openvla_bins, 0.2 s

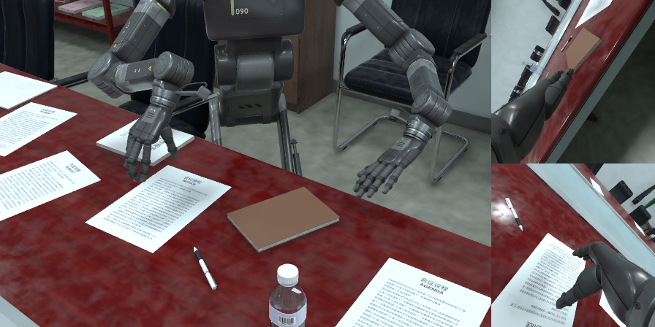R -204 4 1324, 4 86 52, -58 44 -69, 96, tips 15 -12 123, 21 101 126, 4 107 125, -12 106 122, -27 100 104. L 341 71 1352, 0 97 24, 85 -13 51, 29, tips 56 -104 74, 27 -143 97, 4 -154 102, -18 -145 98, -40 -121 88. Camera 796, -4 -85 -52

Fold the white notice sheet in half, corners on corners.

128 148 140 128 128 128 255 128 128 128 128 128 128 128 128 128 128 128 128 128 128 128 128 128 128 128 128 128 78 128 128 128 128 128 128 128 128 128 128 128 128 128 128 128
